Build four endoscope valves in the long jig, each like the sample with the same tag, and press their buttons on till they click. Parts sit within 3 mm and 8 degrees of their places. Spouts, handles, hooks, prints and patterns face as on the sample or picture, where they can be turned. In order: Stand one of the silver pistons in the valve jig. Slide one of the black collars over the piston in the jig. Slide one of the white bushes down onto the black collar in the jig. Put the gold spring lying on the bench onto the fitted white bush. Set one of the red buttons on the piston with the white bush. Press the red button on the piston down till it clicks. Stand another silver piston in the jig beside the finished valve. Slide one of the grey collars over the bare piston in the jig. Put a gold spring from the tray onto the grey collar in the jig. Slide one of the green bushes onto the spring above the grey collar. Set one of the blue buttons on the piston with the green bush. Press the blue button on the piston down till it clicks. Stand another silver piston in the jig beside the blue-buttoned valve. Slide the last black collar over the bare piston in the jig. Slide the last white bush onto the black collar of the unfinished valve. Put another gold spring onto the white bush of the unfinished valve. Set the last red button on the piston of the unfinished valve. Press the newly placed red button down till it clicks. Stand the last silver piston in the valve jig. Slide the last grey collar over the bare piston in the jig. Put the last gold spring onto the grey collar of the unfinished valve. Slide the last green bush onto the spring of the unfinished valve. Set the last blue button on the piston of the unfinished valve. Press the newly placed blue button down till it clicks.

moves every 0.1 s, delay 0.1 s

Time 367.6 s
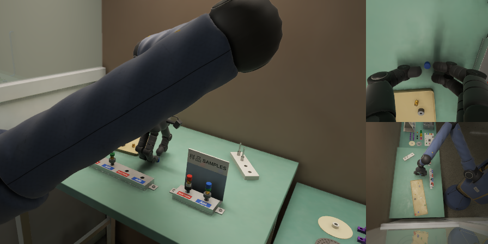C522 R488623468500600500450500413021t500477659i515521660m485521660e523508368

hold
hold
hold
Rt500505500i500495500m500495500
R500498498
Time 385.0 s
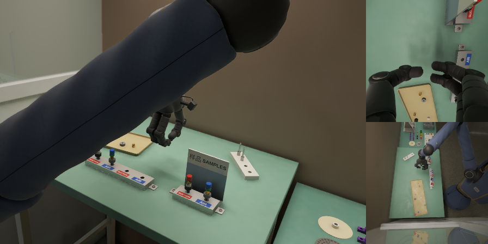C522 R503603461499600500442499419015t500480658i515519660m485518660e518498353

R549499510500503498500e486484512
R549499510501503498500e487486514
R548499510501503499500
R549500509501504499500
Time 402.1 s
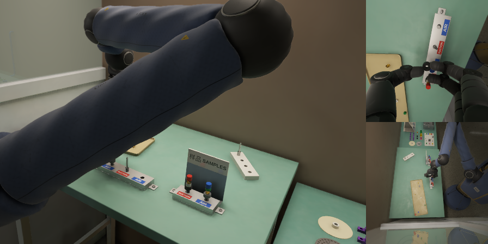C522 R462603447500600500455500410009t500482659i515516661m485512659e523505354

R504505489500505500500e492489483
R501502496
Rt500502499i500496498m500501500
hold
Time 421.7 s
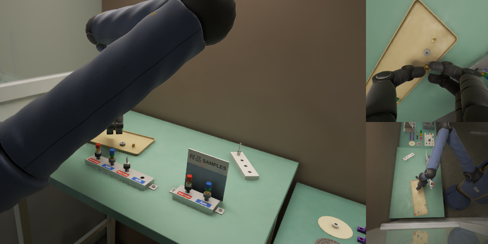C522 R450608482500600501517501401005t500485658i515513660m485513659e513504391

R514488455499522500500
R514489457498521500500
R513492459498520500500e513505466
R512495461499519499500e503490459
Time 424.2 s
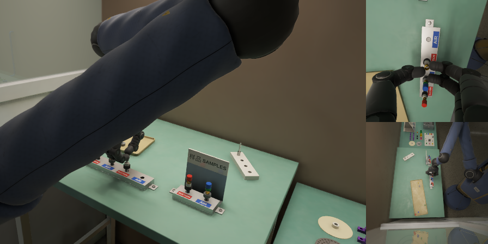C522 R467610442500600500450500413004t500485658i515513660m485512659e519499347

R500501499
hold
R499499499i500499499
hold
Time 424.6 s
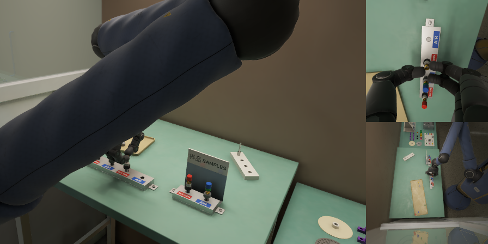C522 R467610442500600500450500413004t500485658i515513660m485512659e520499347

hold
R499503499t500501500i500499500
R499506499
R499506499
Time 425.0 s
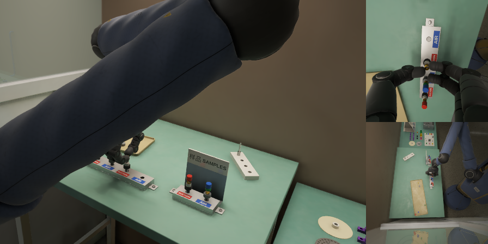C522 R467612442500600500450500413004t500485658i515513659m485512659e520500348

R499504498
hold
hold
hold
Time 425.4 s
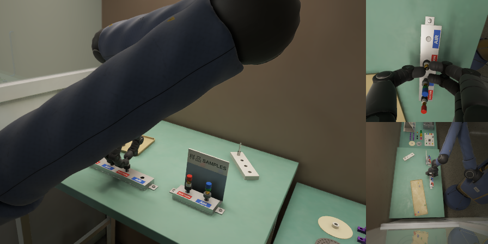C522 R467613442500600500450500413004t500486658i515513660m485512659e521501348

R500499499
hold
hold
R499499499t500499500i500501500m500501500
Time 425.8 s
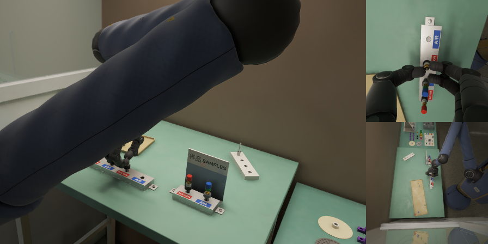C522 R467614442500600500450500413004t500486658i515513660m485512659e521501348

Rt500497500i500502500m500503500
R499496499t500496500i500504500m500504500
R499488499t500495500i500505500m500505500
R498480501t500494500i500507500m500506500
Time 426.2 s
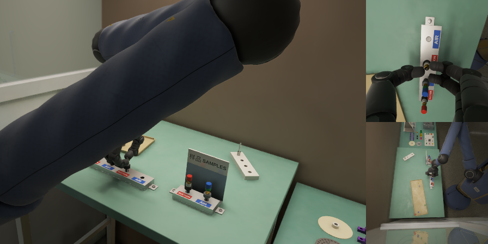C522 R467613442500600500450500413010t500483658i515515660m485515659e520500348

R490478511
R480480524500501500500m500504501
R473487534499501501500
R470493539500501502500e486490544
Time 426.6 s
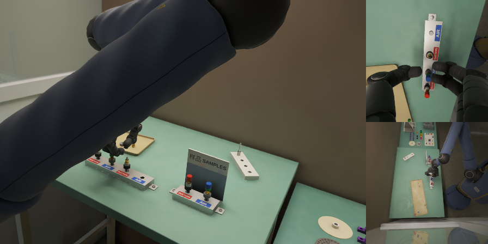C522 R461604449500600500450500414020t500478658i515521660m485520660e514494358

R469496541500501502500
R468497541501501503500
R468499540501501504500
R469502540501501503500
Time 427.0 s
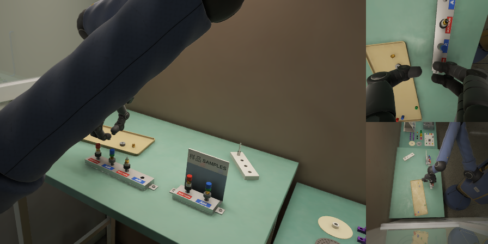C522 R446603467497600499448498414021t500477658i515521660m485521660e506490378

R469503541501501503500
R469504541501501504500
R469505540
R469505540502501503500
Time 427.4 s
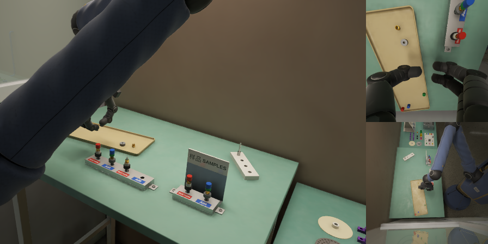C522 R432606485493600498448495415021t500477658i515521660m485521660e495488397

R469505540502502504500
R470505540501502504500
R469505541501501503500
R469506541502501503500e482515539
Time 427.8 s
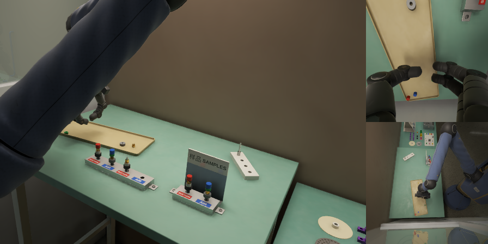C522 R418609503489599498446493416021t500477658i515521660m485521660e483489414

R470506539502501503500e488522540
R472507539501501503500e484519538
R471507539501501503500e481519538
R470507539e482525539
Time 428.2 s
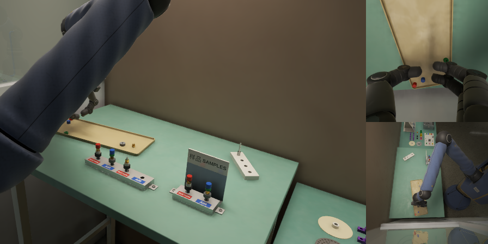C522 R404613521486599498446491417021t500477658i515521660m485521660e474496431

R473507536502501501500e484528538
R476508531e487530535
R483509521501501501500e494528527
R490510512e497520518
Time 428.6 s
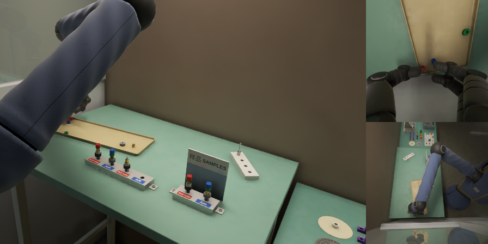C522 R392617536485599499445490417021t500477658i515521660m485521660e467508445

R496505504501501500500e499510509
hold
hold
hold
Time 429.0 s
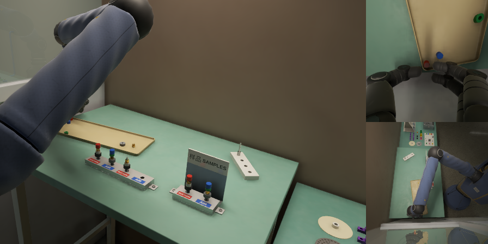C522 R390620538484599499444491418021t500477658i515521660m485521660e467509447

hold
hold
R498500500
R497502500
R498503500
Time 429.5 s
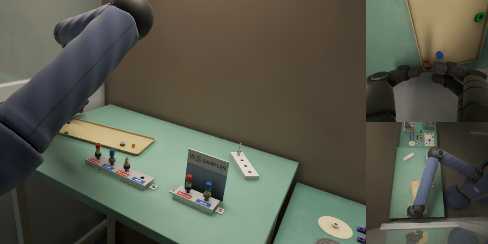C522 R390621539484599499444491418021t500477658i515521660m485521660e466510448

R499503499
R499503499
R499503499
hold
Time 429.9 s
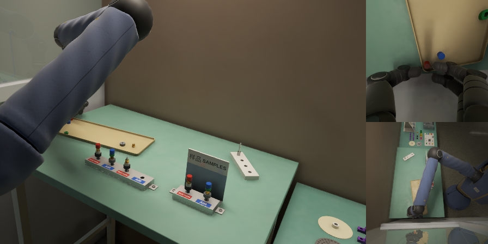C522 R390623539484599499444491418021t500477658i515521660m485521660e466511448

hold
hold
R500498498t500506500i500495500m500495500
hold
Rt500506500m500495500
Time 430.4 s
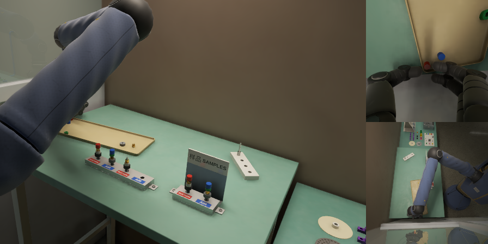C522 R390623539484599500444491418015t500480659i515518660m485518660e466511448

Rt500499500i500495500m500495500
Rt500499500i500499500m500499500
Rt500501499i500499500m500499499
Rt500504498i500498499m500498499
Rt500504498
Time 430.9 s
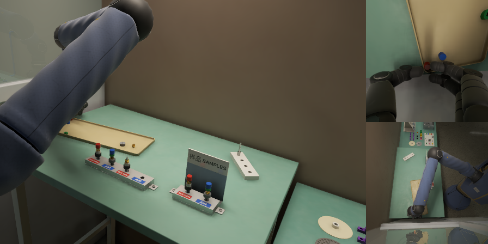C522 R390623539484599499444491418010t500482658i515515660m485515660e466511448

Rt500504498i500497499
Rm500498499
hold
hold
Rt500504498m500499500
Ri500496498
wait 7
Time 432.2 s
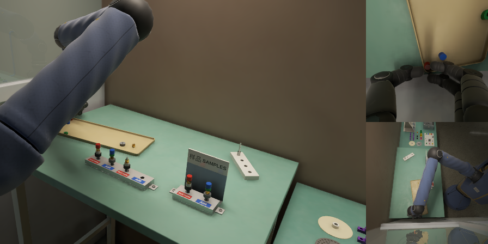C522 R390623539484599499444491418009t500482659i515515660m485512659e466511448

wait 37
Rt500502499i500498499
Rt500499500i500499500
Rt500498500i500502500m500502500
Rt500497500i500503500m500503500
Rm500506500
Rt500499500m500505501
Rm500504501
hold
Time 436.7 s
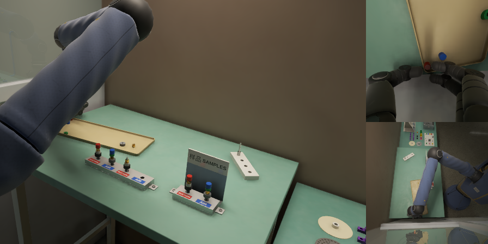C522 R390623539484599499444491418015t500480659i515518660m485517659e466511448

R499498498
R498497498
hold
hold
hold
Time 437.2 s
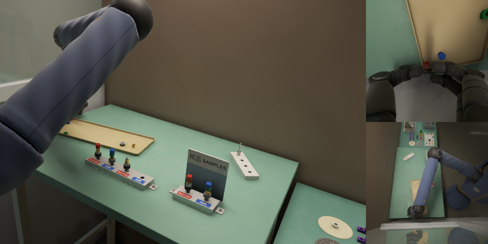C522 R389622538484599499444491418015t500480659i515518660m485518660e466510448

Rt500506500i500495500m500496501
R499498499
Ri500495500m500495500
Rt500500499i500500499m500500499
Rt500501498i500498498m500500499
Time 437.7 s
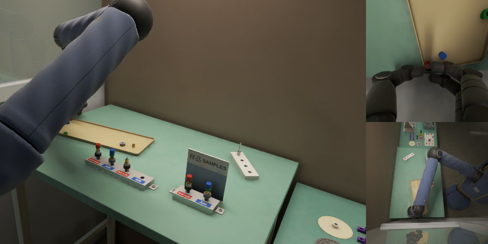C522 R389622538484599499444491418009t500483660i515516661m485514660e466510448

Rt500502498m500500499
Rt500504498i500497499m500498499
Ri500497499
hold
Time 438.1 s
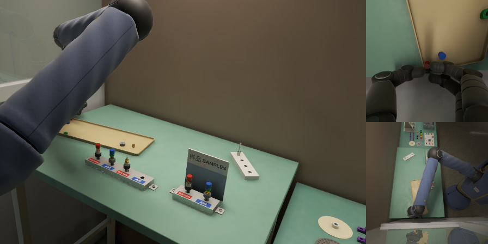C522 R389622538484599499444491418006t500485658i515515660m485513659e466510448

Ri500496499
Rm500499500
hold
Rt500503499i500496498m500499500
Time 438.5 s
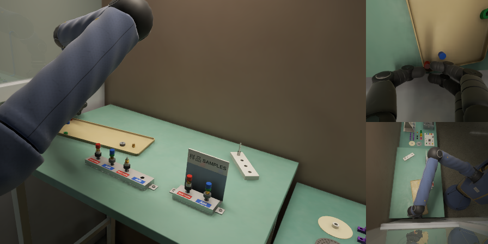C522 R389622538484599499444491418006t500485658i515515661m485512659e466510448

hold
Rm500499500
Ri500495498
R500497499
